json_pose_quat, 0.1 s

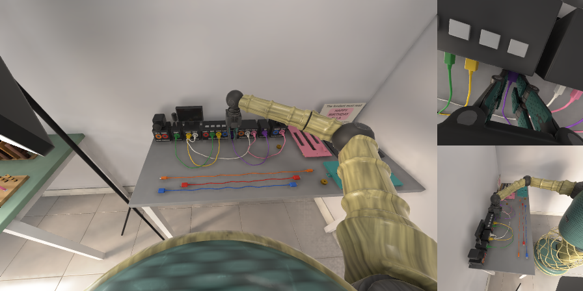R 797 -116 64, 2 0 -100, 1 -100 0, 19. Base. Camera 131 -5 645, 71 -3 -71, -5 -100 0
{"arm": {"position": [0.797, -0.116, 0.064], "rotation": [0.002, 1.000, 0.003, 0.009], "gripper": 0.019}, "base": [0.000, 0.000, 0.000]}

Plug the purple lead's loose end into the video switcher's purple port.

{"arm": {"position": [0.796, -0.115, 0.065], "rotation": [0.002, 1.000, 0.003, 0.014], "gripper": 0.034}}
